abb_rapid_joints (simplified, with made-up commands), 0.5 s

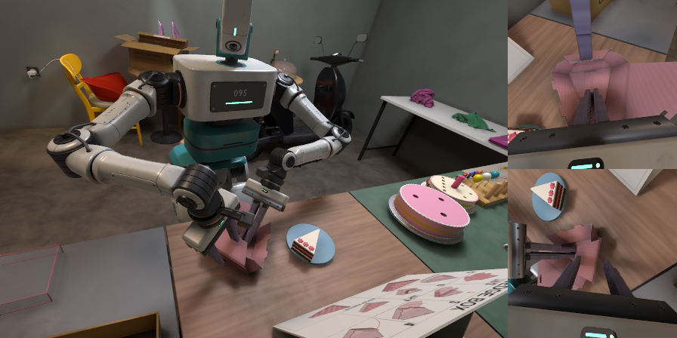R joints 73 46 -68 87 -83 91 12, 491 -195 75, -9 35 -93, 44 -82 -35, 56. L joints 66 20 -85 106 -128 57 26, 448 -110 18, 30 -56 -77, -89 -46 0, 8. Torso joints 283. Base. Camera 822 -403 581, -67 50 -55, 52 84 14
T_ROB_R: MoveAbsJ [73.4,46.2,-67.8,87.3,-82.6,90.7,12.3], v10, fine, tool0;
T_ROB_R: g_MoveTo 56.5;
T_ROB_L: MoveAbsJ [66.3,20.5,-84.6,106.0,-128.3,56.8,25.8], v10, fine, tool0;
T_ROB_L: g_MoveTo 8.0;
Set_torso [283.4];
Set_base [0.0,0.0,0.0];

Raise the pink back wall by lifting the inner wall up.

T_ROB_R: MoveAbsJ [69.8,46.8,-66.3,82.6,-78.2,88.9,6.2], v40, fine, tool0;
T_ROB_R: g_MoveTo 55.6;
T_ROB_L: MoveAbsJ [65.9,19.9,-85.3,104.7,-127.9,56.8,25.2], v20, fine, tool0;
T_ROB_L: g_MoveTo 9.0;
Set_torso [282.4];
Set_base [-0.1,0.0,0.0];
